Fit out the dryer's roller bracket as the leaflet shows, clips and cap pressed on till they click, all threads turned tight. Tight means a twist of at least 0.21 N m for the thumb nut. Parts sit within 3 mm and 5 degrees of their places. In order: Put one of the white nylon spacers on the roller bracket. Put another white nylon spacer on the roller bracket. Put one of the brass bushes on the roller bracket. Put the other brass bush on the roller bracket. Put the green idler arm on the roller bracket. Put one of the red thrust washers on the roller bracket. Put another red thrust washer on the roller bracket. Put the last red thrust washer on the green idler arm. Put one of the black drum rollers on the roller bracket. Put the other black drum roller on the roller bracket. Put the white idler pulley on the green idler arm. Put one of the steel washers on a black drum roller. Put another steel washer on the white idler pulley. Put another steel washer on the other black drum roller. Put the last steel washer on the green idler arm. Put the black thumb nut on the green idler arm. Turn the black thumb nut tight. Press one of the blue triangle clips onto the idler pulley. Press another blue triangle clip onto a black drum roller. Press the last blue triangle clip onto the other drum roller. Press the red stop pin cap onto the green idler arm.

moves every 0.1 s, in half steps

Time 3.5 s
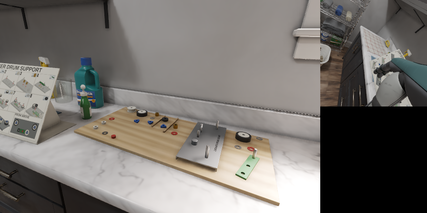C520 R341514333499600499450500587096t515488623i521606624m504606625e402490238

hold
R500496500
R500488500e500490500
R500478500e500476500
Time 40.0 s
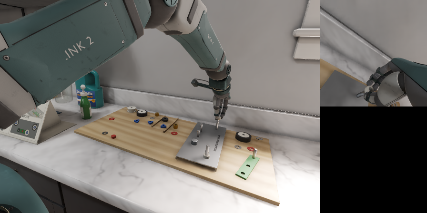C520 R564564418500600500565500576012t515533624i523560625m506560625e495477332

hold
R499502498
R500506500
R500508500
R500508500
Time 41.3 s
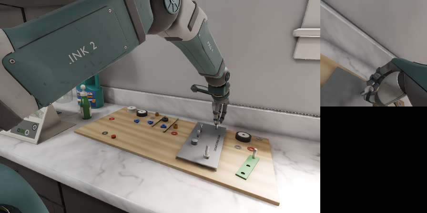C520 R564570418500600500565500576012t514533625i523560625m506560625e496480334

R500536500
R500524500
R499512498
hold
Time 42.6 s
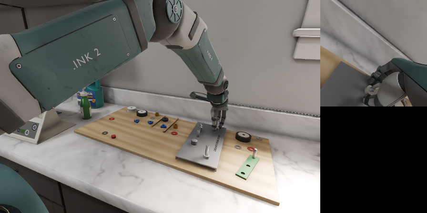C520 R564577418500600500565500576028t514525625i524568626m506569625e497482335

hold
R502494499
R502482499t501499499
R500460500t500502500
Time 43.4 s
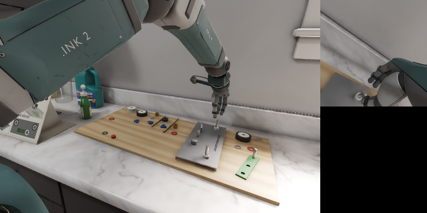C520 R562560418500600500565500576030t515524624i524570626m506569625e493475332

R449472510500494500500m500501500
R427488514500490500500
R407496517500486500500
R394500520500484500500
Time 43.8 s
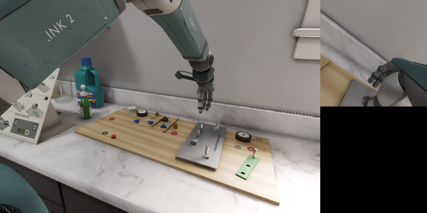C520 R548557421500600500559500581031t515524624i524570626m506570625e486468331

R394500520500484500500
R402510521498484501500
R412526518498486501500
R433546515500490500500
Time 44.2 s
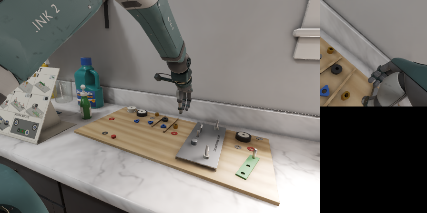C520 R525561425500600500548500588031t515524624i524570626m506570625e478463331

R456564509500494500500
R477564506
R490548503500498500500
R496526501
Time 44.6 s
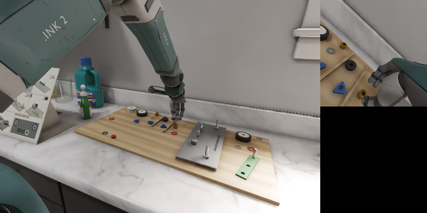C520 R521573426500600500546500589031t515524624i524570626m506570625e478467336

hold
R500502500
hold
hold
R500506500
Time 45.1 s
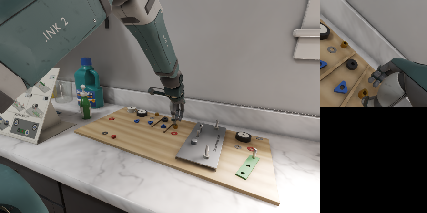C520 R521574426500600500546500589031t515524624i524570626m506570625e478468336

R500514500
R500522500
R500524500
R500520500
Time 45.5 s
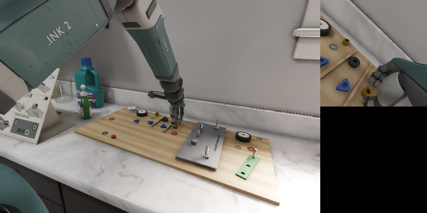C520 R520577426500600500546500589031t515524624i524570626m506570625e478470338

R500514500
hold
R500502500
Rt500504500i500494500m500495500
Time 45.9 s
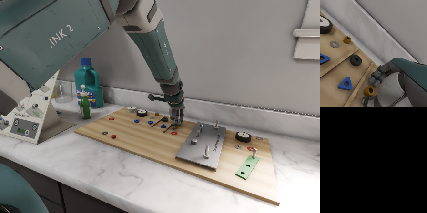C520 R520580426500600500546500589031t515524624i524570626m506570625e479471338

hold
Rt500504500i500494499m500495500
Rt500503500i500494499m500495500
Rt500503500i500495500m500495500
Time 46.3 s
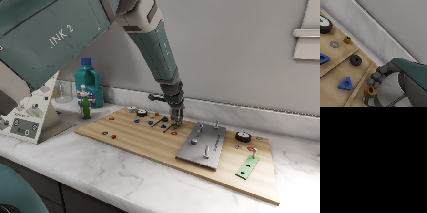C520 R520580426500600500546500589020t515528624i524562625m506564625e479471338

Rt500503500m500495500
Rt500504500i500496500m500495500
Rt500499500i500495500m500495500
Rt500502499i500499499m500499499
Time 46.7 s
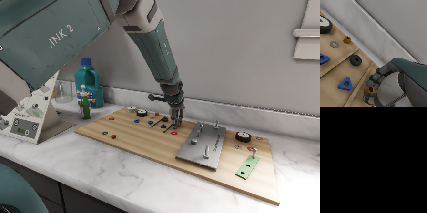C520 R520580426500600500546500589014t515529625i524558626m506558626e479471338

Rt500507498i499499499m500499498
Rt501510498i499499499m500499499
Ri499497499m500497499
hold
